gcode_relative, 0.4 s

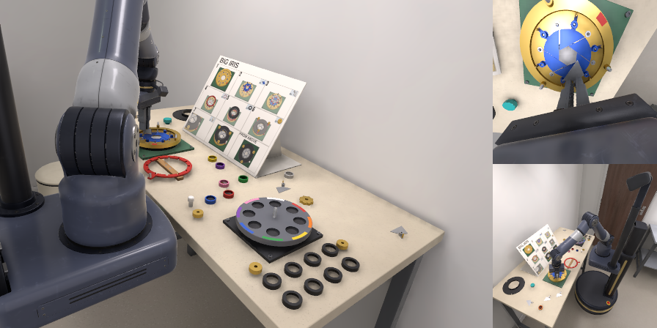R 340 467 55, -3 3 -100, -86 -51 1, 8. Base. Camera -108 -571 468, 59 68 -43, 78 -62 9

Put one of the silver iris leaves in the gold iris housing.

G91 G1 X-0.3 Y-0.8 Z-1.1 A1.1 B0.9 C-0.2 S0.0
